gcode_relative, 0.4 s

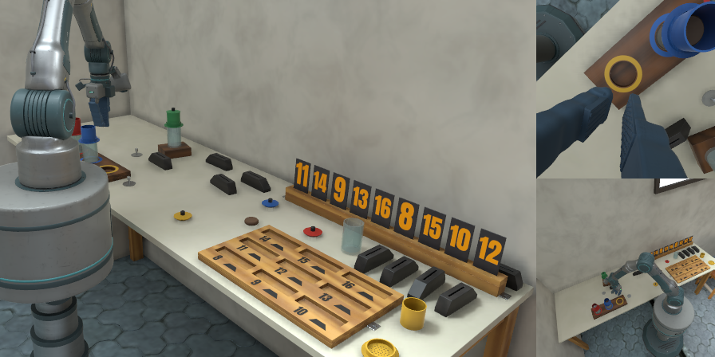R 335 412 195, 0 1 -100, 77 64 1, 16. Base. Camera -289 -1396 740, 56 74 -37, 81 -59 3

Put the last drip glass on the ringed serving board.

G91 G1 X-0.3 Y10.9 Z-2.5 A-0.6 B0.0 C0.0 S15.8
M100 (base) 10.2 -120.9 -0.3
